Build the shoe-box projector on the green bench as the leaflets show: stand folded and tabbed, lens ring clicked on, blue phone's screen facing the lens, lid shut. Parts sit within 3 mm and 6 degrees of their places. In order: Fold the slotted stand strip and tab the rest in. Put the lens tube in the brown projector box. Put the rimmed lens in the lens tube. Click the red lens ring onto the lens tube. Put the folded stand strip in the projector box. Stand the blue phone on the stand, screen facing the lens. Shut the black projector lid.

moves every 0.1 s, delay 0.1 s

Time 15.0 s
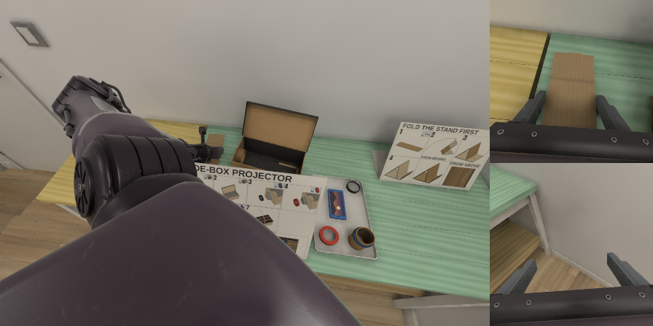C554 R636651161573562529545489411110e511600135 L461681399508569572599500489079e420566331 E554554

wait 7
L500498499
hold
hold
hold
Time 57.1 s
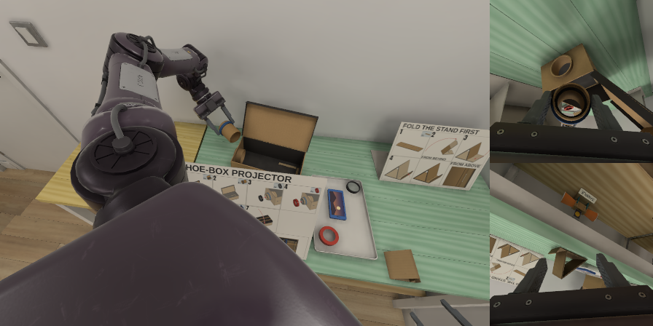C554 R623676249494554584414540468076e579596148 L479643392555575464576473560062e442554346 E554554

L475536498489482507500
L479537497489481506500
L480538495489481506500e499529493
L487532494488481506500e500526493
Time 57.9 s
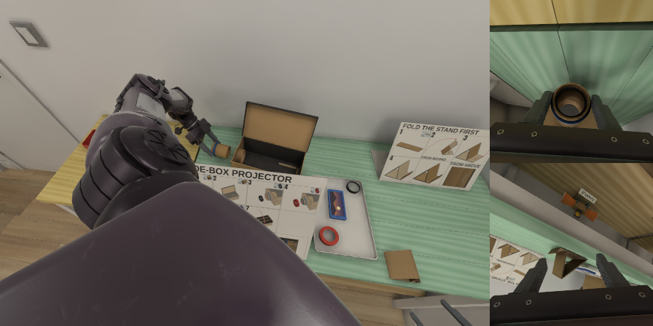C554 R624676249494554584414540468076e579596148 L466672389560574469534512593062e442572342 E554554

hold
hold
hold
hold
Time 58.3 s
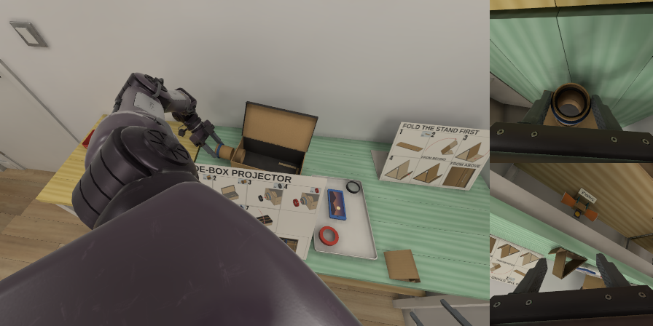C554 R623676249494554584414540468076e579596148 L470673388560574469533512594062e441572342 E554554

hold
L501499498
L501499497
hold
L500498498
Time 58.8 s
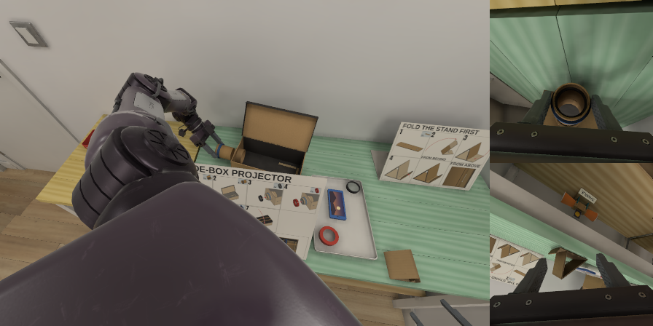C554 R623676249494554584414540468076e579596148 L470674388560574469533512594062e441571342 E554554

hold
hold
L504499498
L508500497
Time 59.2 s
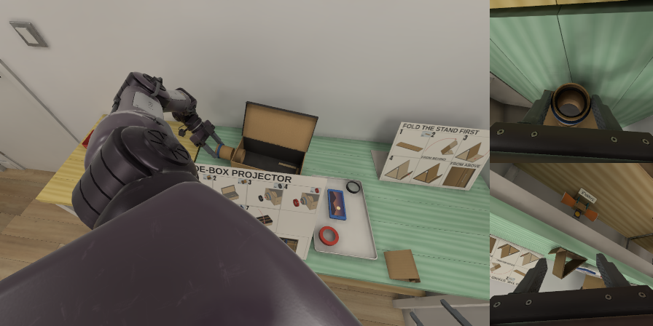C554 R623676249494554584414540468076e579596148 L470673388560574469533512594062e441571342 E554554

L508500496
L508499495
L511498495
L516499493
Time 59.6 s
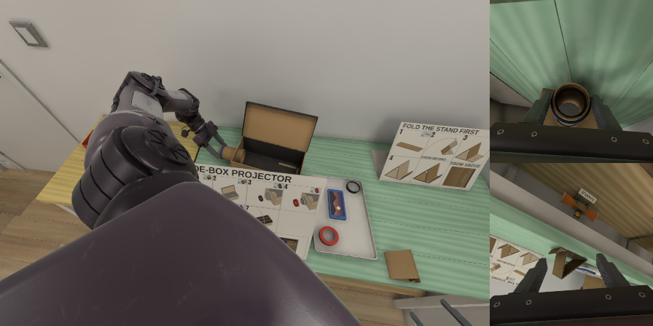C554 R623676249494554584414540468076e579596148 L473674387560574469533512594062e440570342 E554554

L520499491
L522499491
L517498493
L510498494
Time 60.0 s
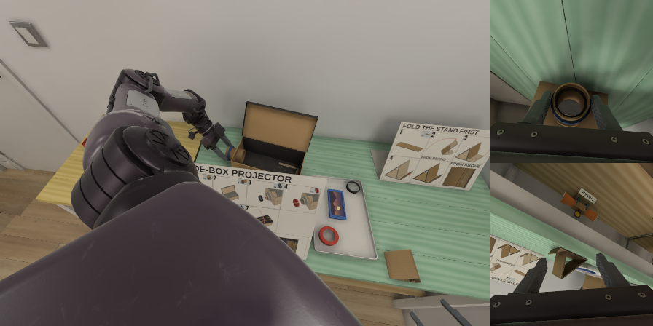C554 R623676249494554584414540468076e579596148 L483674384560574469533512594062e439569342 E554554

L505499496
hold
hold
hold
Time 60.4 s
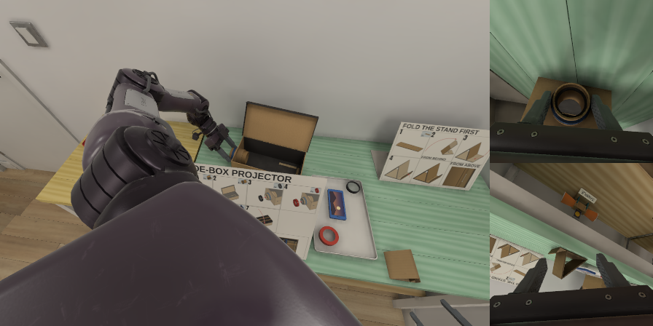C554 R623676249494554584414540468076e579596148 L486674383560574469533512594062e438569342 E554554

L500498499500499500516
hold
hold
hold
hold
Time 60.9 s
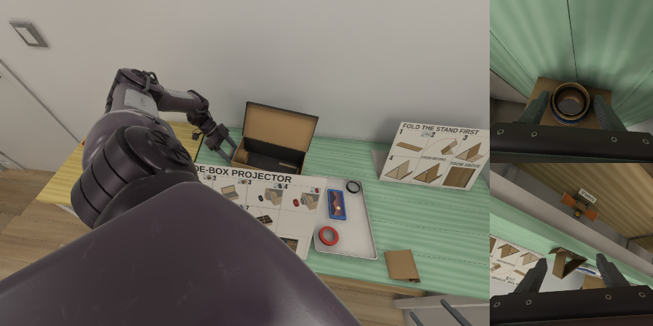C554 R623676249494554584414540468076e579596148 L486674383560574469532513594077e438568341 E554554

hold
L493498501501501500500
L481496505502502500500
L478486506507508500497
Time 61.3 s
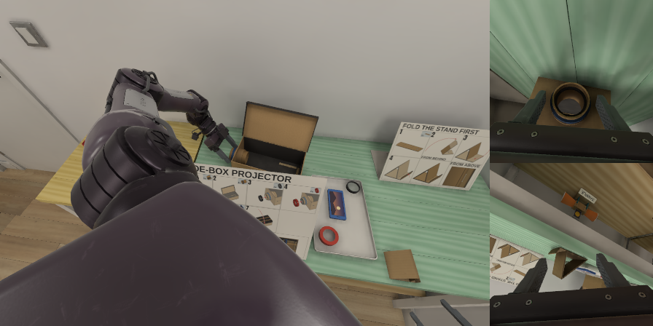C554 R623676249494554584414540468076e579596148 L484673383560574469533512594078e438568342 E554554

L485471504515517500500
L501459498520524499500
L519452490521528498500
L535453485521530497500
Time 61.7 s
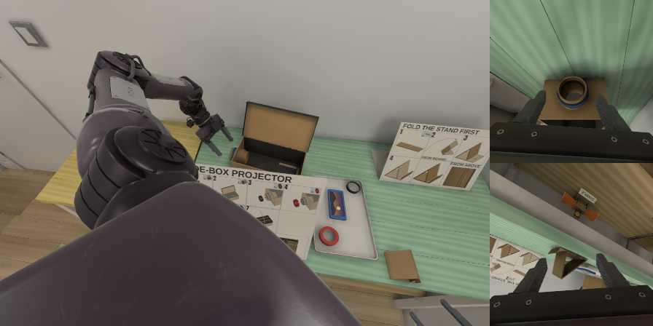C554 R624676249494554584414540468076e579596148 L479662385554580472554493584078e432558341 E554554

L545459483521530496497
L551468481519529495500
L555476479518529494497
L558482478517528494500
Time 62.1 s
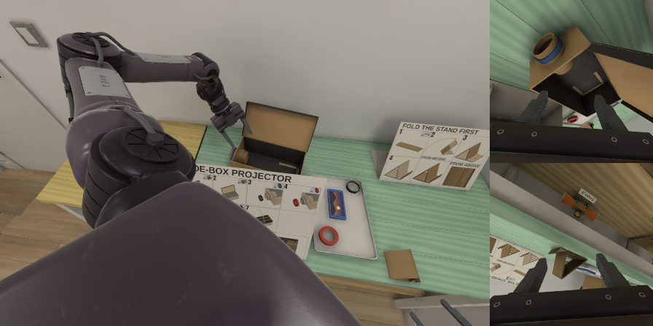C554 R624676249494554584414540468076e579596149 L498644379547585476583468545072e427550339 E554554

L560487477517527493497
L561492478517527492500
L561496478517527492497
L561500478518527491500
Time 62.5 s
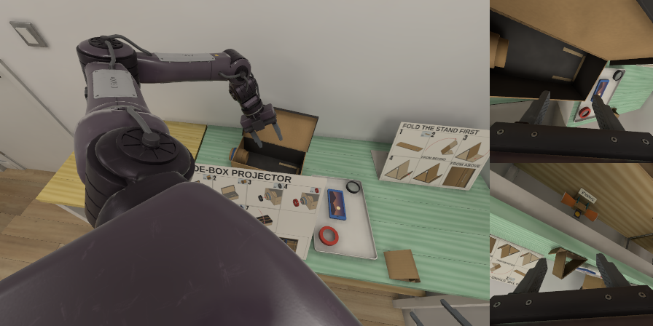C554 R623676249494554584414540468076e579596148 L524639369546586479588453496066e434554342 E554554

L562503478518526491500
L561505479518526490500e539514510
L561508480519526489500e541513508
L560511482521526489500
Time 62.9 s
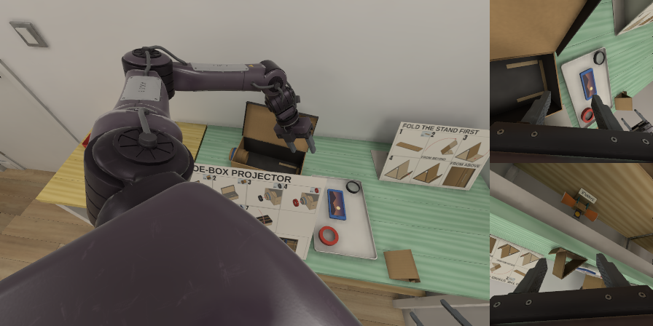C554 R623676249494554584414540468076e579596148 L549640361549585482573449454063e449561347 E554554

L560514483523527488500
L557516484523527488500
L554519486524526487500
L549521490524525487500
